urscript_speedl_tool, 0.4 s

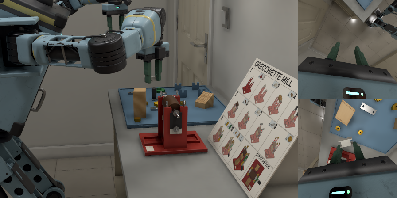R 13 374 1519, 0 100 0, 74 0 68, 35. L -155 287 2113, 0 100 0, -83 1 -55, 47. Base. Camera 543, 0 28 96, 100 1 0

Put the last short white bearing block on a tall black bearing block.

speedl(in_tool([-0.243, -0.126, -0.058, 0.00, -0.02, 0.59]), a=5) # right
rq_move(197) # right
speedl(in_tool([0.000, 0.000, 0.000, 0.00, 0.00, 0.00]), a=5) # left
rq_move(146) # left
set_base([0.000, 0.000, 0.000])
